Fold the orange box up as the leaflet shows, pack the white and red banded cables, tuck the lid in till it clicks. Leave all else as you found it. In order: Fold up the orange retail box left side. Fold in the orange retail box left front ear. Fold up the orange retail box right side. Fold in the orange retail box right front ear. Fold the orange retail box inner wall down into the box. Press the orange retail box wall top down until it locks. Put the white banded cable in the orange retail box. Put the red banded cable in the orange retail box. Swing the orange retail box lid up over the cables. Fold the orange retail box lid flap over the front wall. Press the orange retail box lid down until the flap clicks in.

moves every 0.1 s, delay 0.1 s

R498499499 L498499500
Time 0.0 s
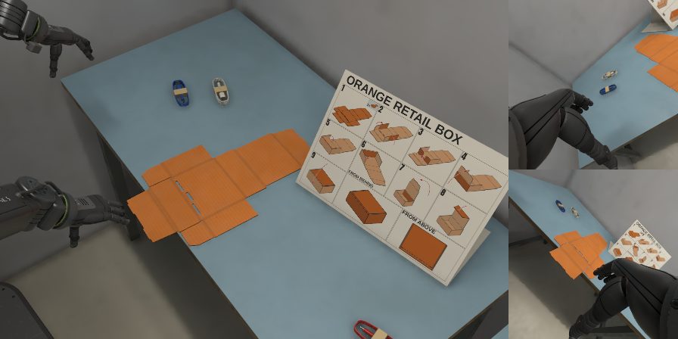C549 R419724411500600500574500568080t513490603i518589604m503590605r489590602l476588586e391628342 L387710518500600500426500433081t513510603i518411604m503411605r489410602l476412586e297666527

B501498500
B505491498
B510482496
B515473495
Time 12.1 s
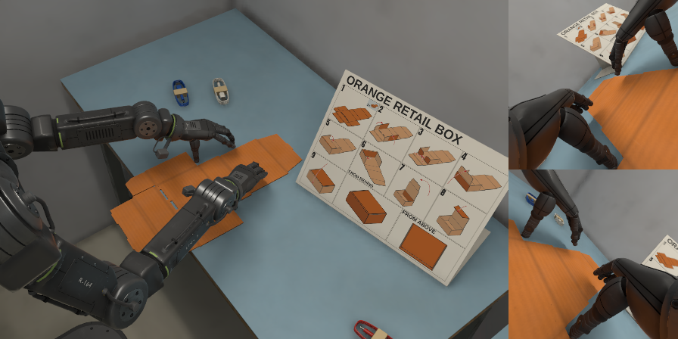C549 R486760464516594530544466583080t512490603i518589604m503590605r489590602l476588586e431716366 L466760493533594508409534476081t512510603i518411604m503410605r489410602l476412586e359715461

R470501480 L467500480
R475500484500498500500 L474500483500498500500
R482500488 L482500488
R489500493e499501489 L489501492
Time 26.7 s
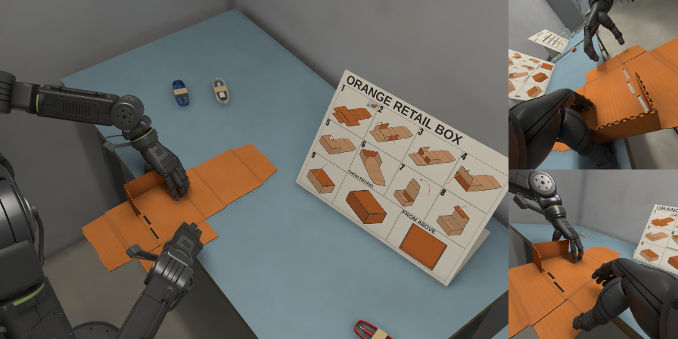C549 R451756422464583543559484579066t513500605i518579605m504579606r490580602l477577591e429708317 L440763468496600494417500556081t513510603i517412605m503412606r490410602l476412586e352703486

R497501483506518510500 Lt500498500
R497503482506519510500 Lt501497500m497492499
R498507482506519510500 Lm497491499
R500521483505515509500
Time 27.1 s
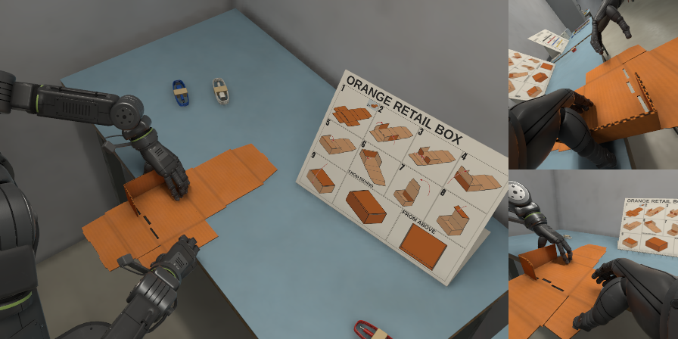C549 R449757416466574557577487563066t513500605i518579605m504579606r490580602l477577591e417707312 L440763468496600494417500556081t513507603i517412605m503411605r490410602l476412586e353703486

R502535485504511507500
R502540491 Lt500499501
R502534497501500502500
R500522504500494501500
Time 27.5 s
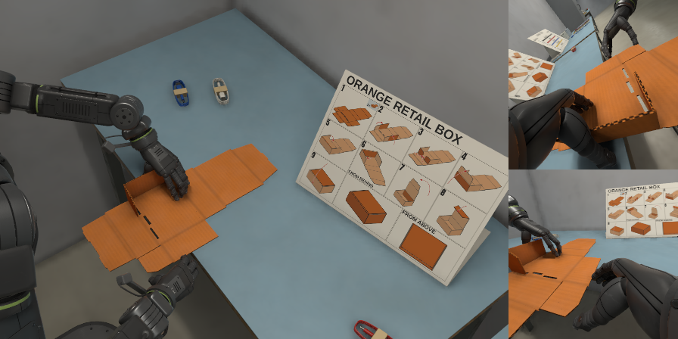C549 R449768413466570563583490555066t513500605i518579605m504579606r490580602l477577591e422706311 L440763468496600494417500556081t513506604i517412605m503411605r490410602l476412586e352703486

R498510508499491500500 Lm497491499
R497496508499492500500
R497483507 Lt500500499
R495476508
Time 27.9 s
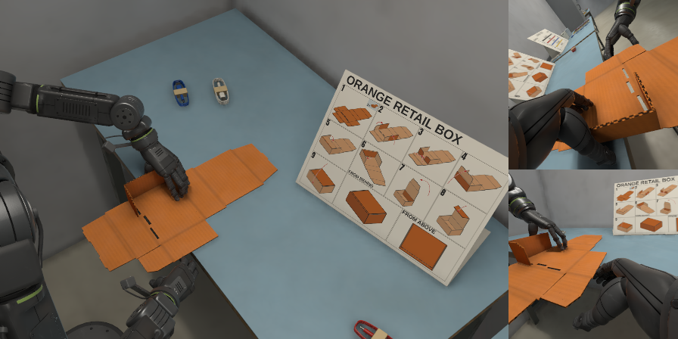C549 R448767415461570560578490562066t513500605i516579605m504579606r490580602l477577591e429705312 L440763468496600494417500556081t513506604i517412605m503412605r490410602l476412586e352703486

R493474511 Lm498490500
R492475515498497500500 Lt500500501
R492477518496495499500i503499501 Lt500500501m498489500
R491480522492493496500 Lm498489499
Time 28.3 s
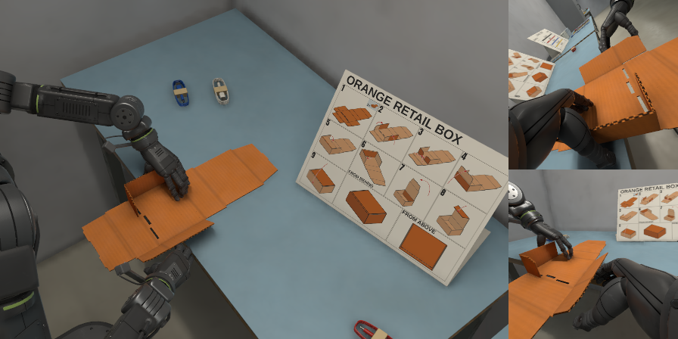C549 R445759419460572556575491565066t513500605i516579605m504579606r490580602l477577591e419707313 L440763468496600494417500556081t513506604i517412605m503411606r490410602l476412586e353703486

R491484524488492493500i503499501 Lm498489499
R490489525485492491500 Lt500500499
R490494526484493490500i503501500e480516537
R490500526484493489500e484515538
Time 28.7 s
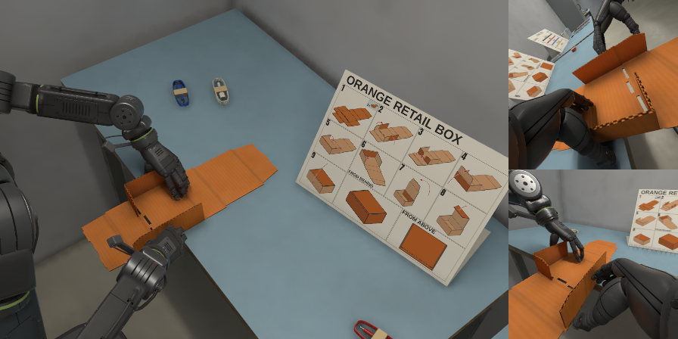C549 R441756426463583542569495572065t513500605i517577606m504579606r490580602l477577591e412713323 L440763468496600494417500556081t513506603i517412605m503411605r490410602l476412586e352703486

R491505524485493490500i503502499e489512537
R494506517490495493500
Ri502502499
R500503503498499499500i502504500
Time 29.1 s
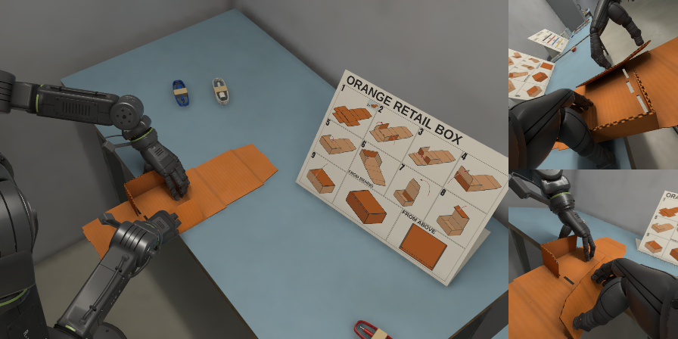C549 R439757432469591529565498576065t513500605i517576605m504579606r490580602l477577591e409716333 L440763468496600494417500556081t513506603i517412605m503410605r490410602l476412586e353703486

Lt501500500m498489498
Ri502505500
Ri502506499 Lm499490498
hold
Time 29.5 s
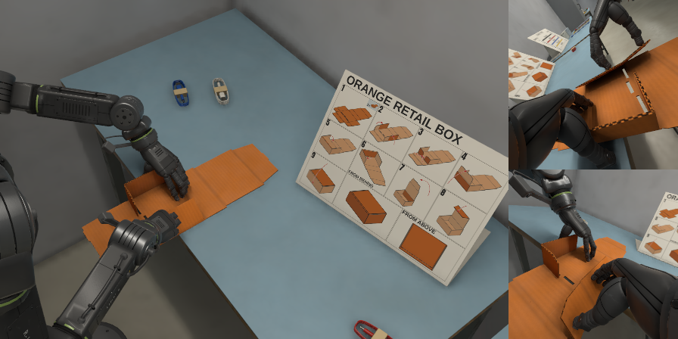C549 R439757432470591528565498576065t513500605i518576605m504579606r490580602l477578591e409716333 L440763468496600494417500556081t514506603i517412605m503408604r490410602l476412586e353703486

Ri503507499 Lm500493499
Lm500494500
R500502502i503508499
Lm500496501
Ri502509499
Lm500497501
Lm500498502
R501503502i502507499 Lm500499502
Lt499500500m500500502
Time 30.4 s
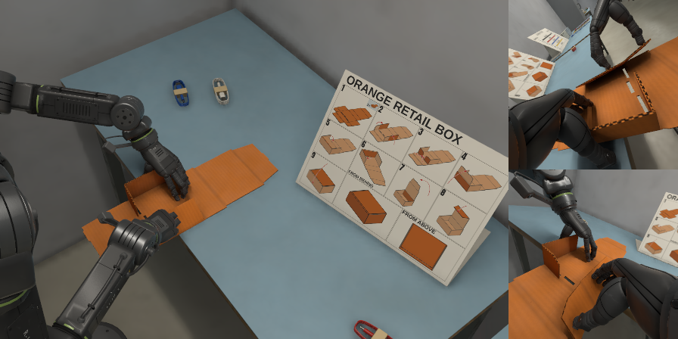C549 R439757432470591528565498576066t513500605i518579605m504579606r490580602l477578591e409716333 L440763468496600494417500556081t514506603i517412605m503407605r490410602l476412586e353703486

hold
Lm501501501
hold
Lm501502502
Lm501503502
hold
R503502499498501501500 Lm501504502
R509501493498505503500
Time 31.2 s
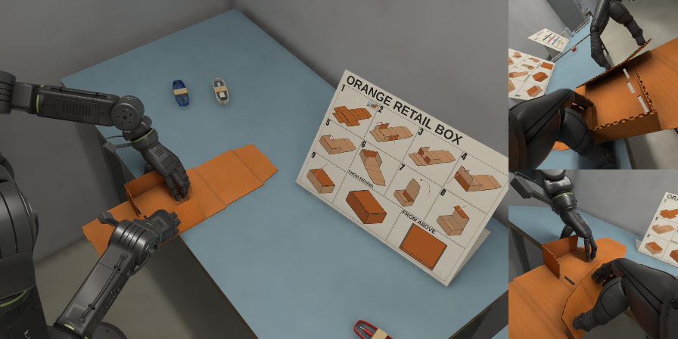C549 R439757432470591528565498576067t513500605i519580605m504579606r490580602l477578591e409716333 L440763468496600494417500555081t513506603i517412605m503407605r490410602l476412586e353703486

R515499486497509504500i501505499 Lm501505502
R517497482496513504500
R514496482496516504500i499499500e491498494 Lm500506503
R507497489497519504500i499497501e489498497 Lm499507503
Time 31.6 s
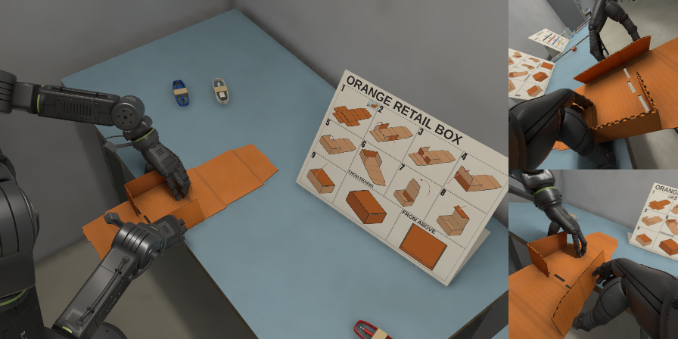C549 R444756427469591529575504566069t513500605i519585604m504579606r490580602l477578591e406715331 L440763468496600494417500556081t513506603i517412605m504408604r490410602l476412586e353703486

R500499496498522503500i499496501e487499500 Lm499507503
R496499502498523502500e484499505 Lm499508503
R495499504499523502500i499497500e484500508
R496499506499523502500i499498500e486501511 Lt501500500m499508503
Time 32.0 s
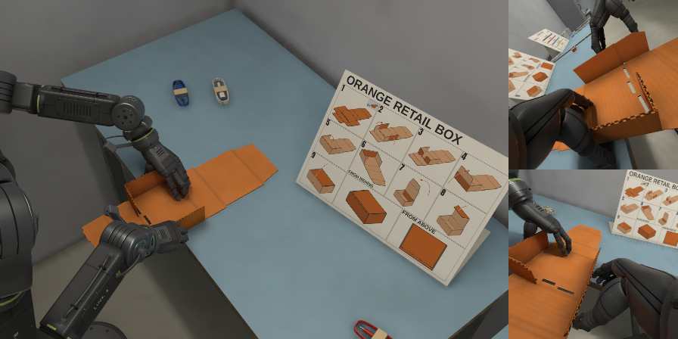C549 R443755426475590535590508544067t512500605i518581605m504579606r490580602l477578590e401715332 L440763468496600494417500556081t513506603i517412605m504408605r490410602l476412586e353703486

R497500507499523502500e489502513 Lm499509503
R499500509499523501500i500499500e493503515
R501500511499522501500t502500500e497503517 Lm500510503
R504499513500522501500e502505520
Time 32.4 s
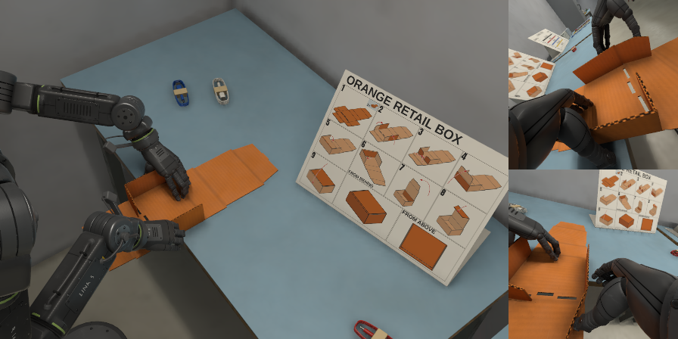C549 R443755429484590540598510517067t511499604i518579605m504579606r490580602l477579590e398716337 L440763468496600494417500556081t514507603i517412605m503408605r490410602l476412586e353703486

R508500515500521502500t503501500e507505523
R515500517500516501500e510506525 Lm500511503
R520500518500507500500
R524501516500496499500t503503500
